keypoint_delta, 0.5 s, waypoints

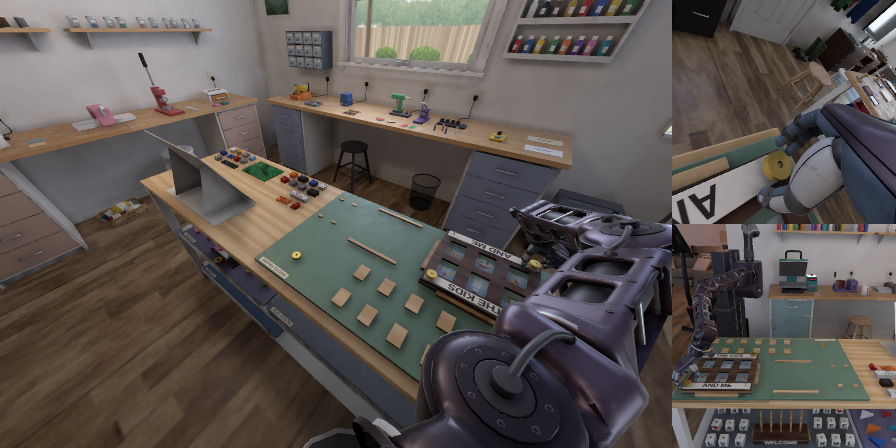R 571 508 413, 0 100 0, 100 0 -8, 42, tips 12 12 104, 21 67 105, 5 67 105, -8 34 52, -18 33 47. Base. Camera 566, 0 65 76, 100 0 0

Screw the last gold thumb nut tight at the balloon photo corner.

R482474502504501494496501504t500501500i500499500m500499500r500500503l500500501 B500500500
